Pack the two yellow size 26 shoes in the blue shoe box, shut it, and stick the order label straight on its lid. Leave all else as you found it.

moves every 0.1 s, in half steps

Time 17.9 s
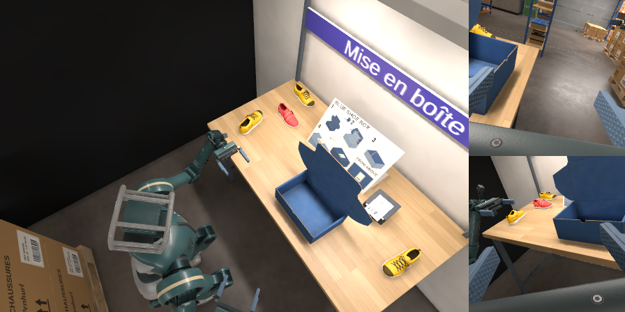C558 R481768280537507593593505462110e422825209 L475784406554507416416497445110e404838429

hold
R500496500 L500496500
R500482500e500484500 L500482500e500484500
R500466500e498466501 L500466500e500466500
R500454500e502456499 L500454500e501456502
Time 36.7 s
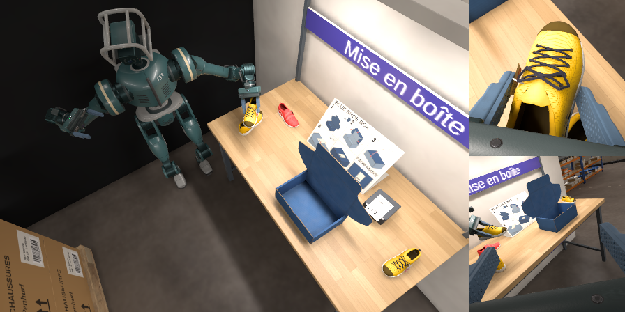C558 R320727437596507472472505404110e244785487 L494781488503574433406525523067e467790576

R500474500e505472509 L500474500e493470504
Re504486507
hold
hold
L500496500
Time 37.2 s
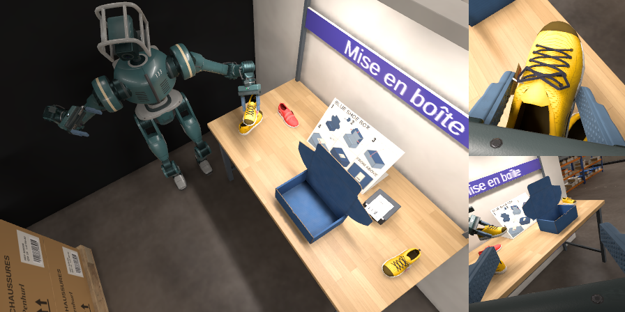C558 R321724437596507472472505404110e244781488 L494778488503574433406525523067e466786576

R498498501
hold
B501499501
B502498503
B504496505
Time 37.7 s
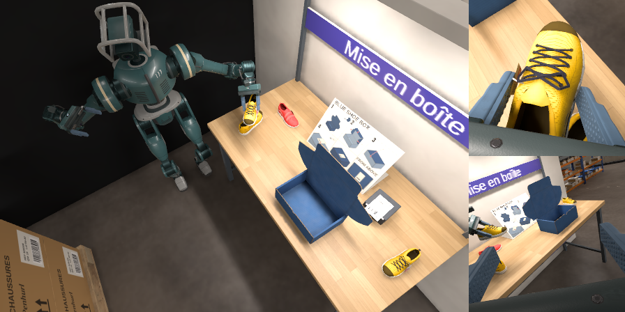C558 R321723436596507473472505404110e244781487 L494778488503574433406525523067e466786576

B505494507
B507492508
B508490510
B509489512
B511487514
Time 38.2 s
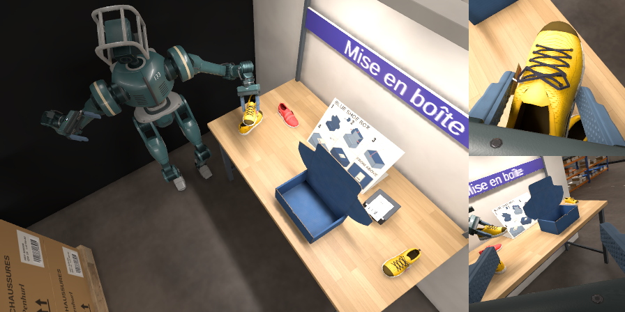C558 R322723429597507476476505403110e244781478 L493778488506574433405525519067e463786574

B513485516
B514484518
B515483520
B517481522
B518479523
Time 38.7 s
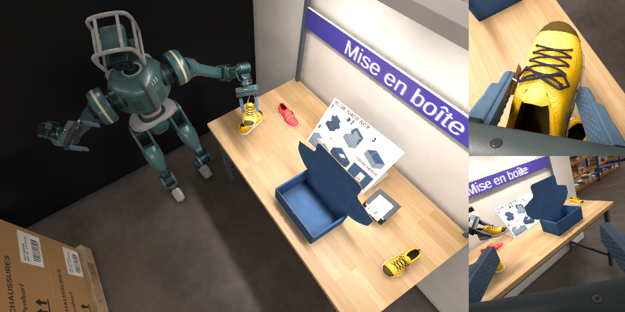C558 R326723416598507483483505402110e244781458 L492778487510574433404525512067e456786570

B519478524
B520477526
B522476528
L500500500 B523474529
B525472530
